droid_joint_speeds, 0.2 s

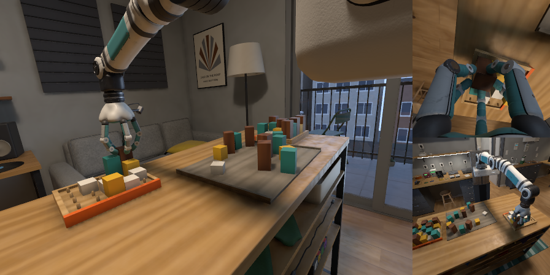R joints -12 83 25 1 72 -141, 796 162 106, -1 1 -100, -89 46 1, 43, tips 0 -28 146, 27 -9 146, 19 26 147, -16 23 146, -26 -9 146. Torso joints 830. Base. Camera 122 285 257, 81 -55 -22, -58 -81 -8

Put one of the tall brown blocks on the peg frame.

[0.00, -0.35, 0.40, 0.00, -0.05, 0.00, 0.69, 0.000, -0.032, 0.001, 0.029, -0.013, 0.002, 0.015, 0.020, 0.004, -0.017, 0.025, 0.001, -0.032, -0.011, 0.001, 0.000, 0.000, 0.000, 0.00]
